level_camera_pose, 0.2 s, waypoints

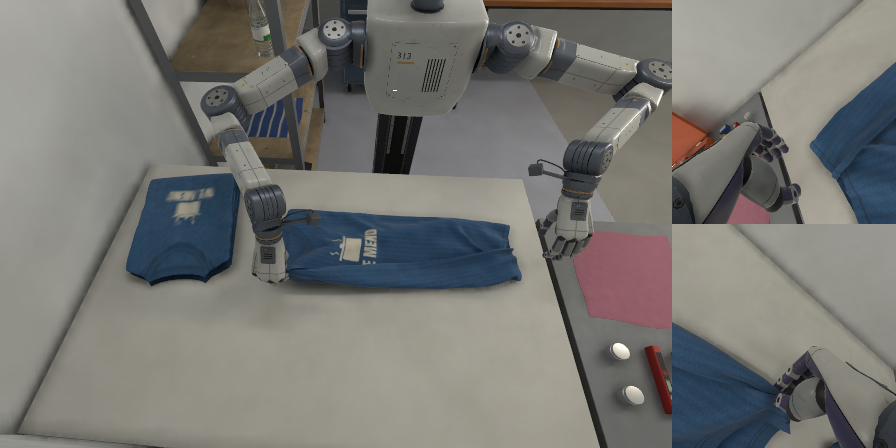R -151 773 350, 2 98 20, -8 21 -98, 1, tips 14 35 125, 22 51 126, 2 52 127, -13 47 122, -28 49 109. L 506 737 409, 0 100 1, 8 -1 100, 47, tips 15 -16 124, 21 -78 125, 4 -78 125, -12 -78 122, -27 -80 109. Base. Camera 1641, -2 84 54, 100 2 0
R462693337502598520492521402001t500500500i500500500m500500500r500500500l500500500 L627684352500600501508499600047t500500500i500500500m500500500r500500500l500500500 B500500500

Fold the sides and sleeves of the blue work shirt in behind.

R462693337502598520492521402000t507542478i497476488m503485491 L629684349500600501508499600047l500500501
